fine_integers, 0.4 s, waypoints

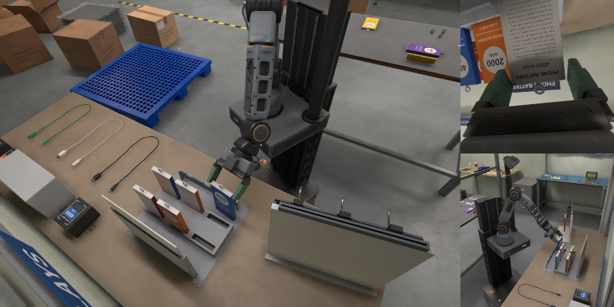R 437 298 157, 77 25 -59, -32 95 -1, 86. Base. Camera 596 670 786, -29 -57 -77, -84 53 -7
43714,29821,15687,-3573,21729,1681,8565,0,0,0

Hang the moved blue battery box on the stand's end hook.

40610,28722,19667,-4268,21687,1714,8565,0,0,-1
